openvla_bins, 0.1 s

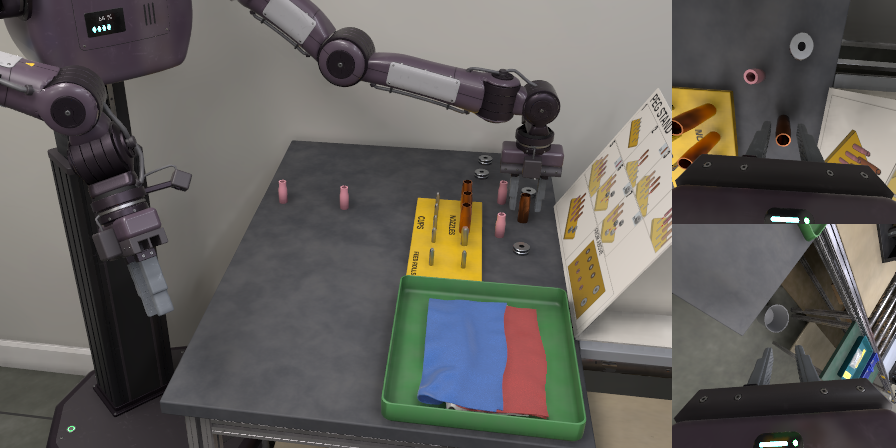R -231 105 1006, 33 94 7, 52 -12 -84, 31. L 367 -39 1506, 1 86 51, 98 9 -16, 36. Base. Camera 1604, -1 -86 -51

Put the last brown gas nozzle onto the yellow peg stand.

128 128 128 128 128 128 73 128 128 128 128 128 128 75 128 128 128
